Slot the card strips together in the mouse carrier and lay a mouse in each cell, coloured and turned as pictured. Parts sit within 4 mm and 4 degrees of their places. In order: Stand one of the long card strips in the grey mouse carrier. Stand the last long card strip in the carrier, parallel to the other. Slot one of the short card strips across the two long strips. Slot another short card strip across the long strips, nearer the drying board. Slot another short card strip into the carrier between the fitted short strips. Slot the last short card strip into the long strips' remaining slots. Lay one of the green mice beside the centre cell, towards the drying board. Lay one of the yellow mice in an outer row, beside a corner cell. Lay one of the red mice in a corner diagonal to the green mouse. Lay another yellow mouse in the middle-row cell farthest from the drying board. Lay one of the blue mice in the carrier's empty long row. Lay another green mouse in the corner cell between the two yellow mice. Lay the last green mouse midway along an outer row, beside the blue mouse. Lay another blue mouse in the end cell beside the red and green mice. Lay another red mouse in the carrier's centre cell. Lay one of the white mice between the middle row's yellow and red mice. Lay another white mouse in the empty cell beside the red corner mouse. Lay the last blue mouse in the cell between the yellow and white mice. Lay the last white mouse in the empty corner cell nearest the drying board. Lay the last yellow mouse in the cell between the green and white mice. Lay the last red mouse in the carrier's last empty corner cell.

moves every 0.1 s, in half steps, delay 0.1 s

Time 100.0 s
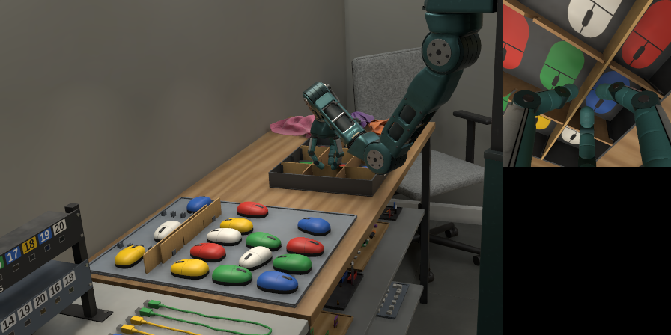C519 R548658719502600503459504409026t500479652i518511652m482511653e579636661

R461466464501484502500
R447470452501478504500
R435474441501472504500
R425476432501468504500
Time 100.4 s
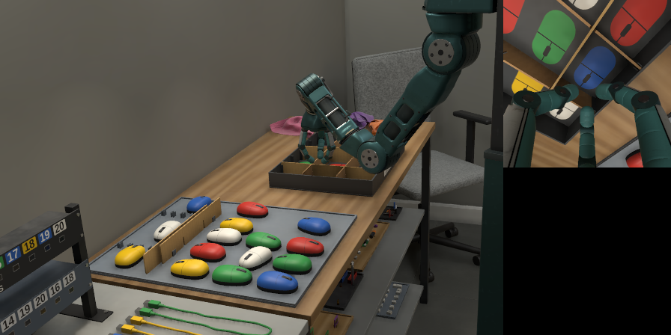C519 R538651711500600504472504404026t500479652i518511652m482510653e575634660

R418480423501464504500
R413482419501460504500
R407484412501458504500
R401486408504458505500
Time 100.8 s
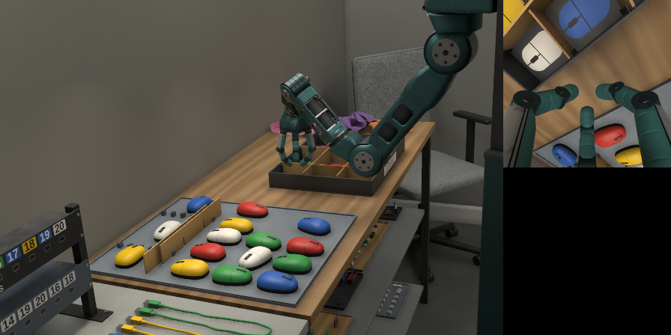C519 R520646694496600505500505400026t500479652i518511652m482510653e567633652

R398490405504456505500
R397492401503454503500
R397492401505454503500
R397494401506456504500
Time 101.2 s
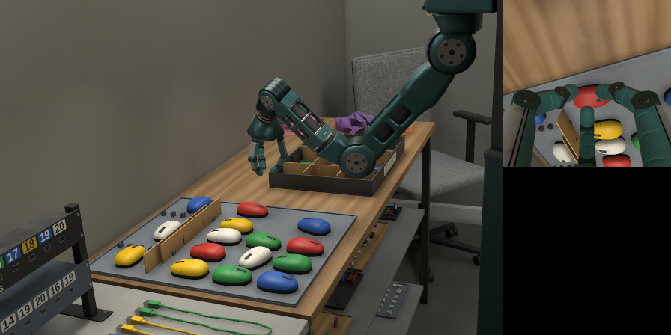C519 R494644670492599507537509408025t500479652i518511652m482510653e557628640

R398498400506456504500
R401500402506456504500
R404500405506458504500
R408502410508460504500
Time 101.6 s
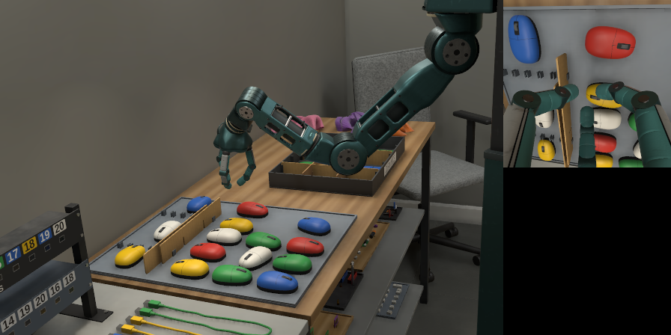C519 R475644651488599508562514422025t500479652i518511652m482510653e550624632

R414506416508462506500
R420508421506464506500
R429510429506466506500
R438514438506470506500
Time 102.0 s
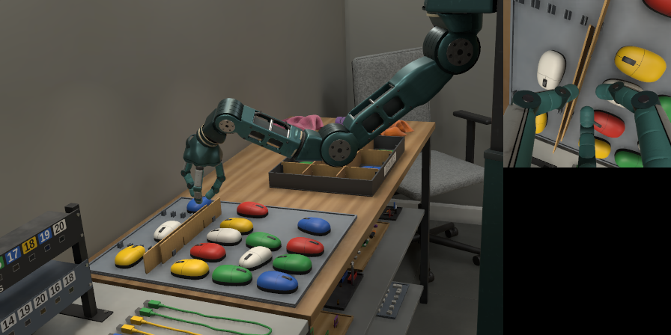C519 R456645633483598509580519444025t500479652i518511652m482510653e543615623

R450518449504476505500
R460520462504482505500
R474526477504488505500
R489532491501494502500
